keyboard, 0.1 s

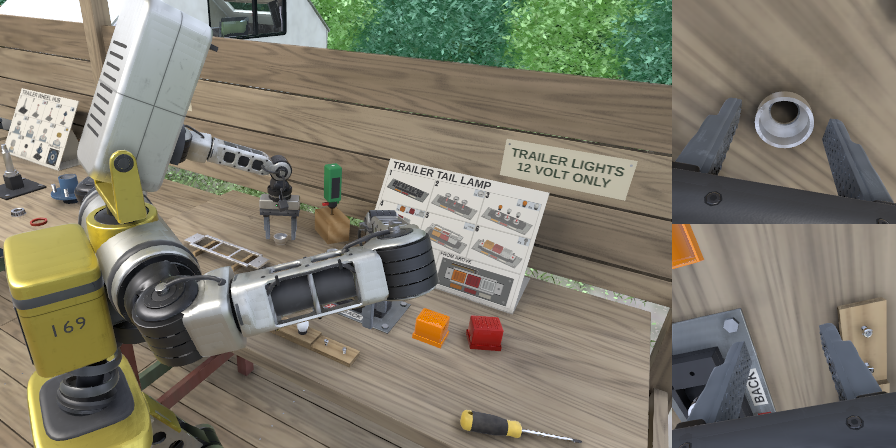R 101 620 828, 0 100 1, -51 1 -86, 54. L -143 668 1265, 0 100 0, -100 0 2, 64. Base. Camera 1514, 1 44 90, 100 -3 0

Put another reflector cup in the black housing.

L> a1 s1 x40
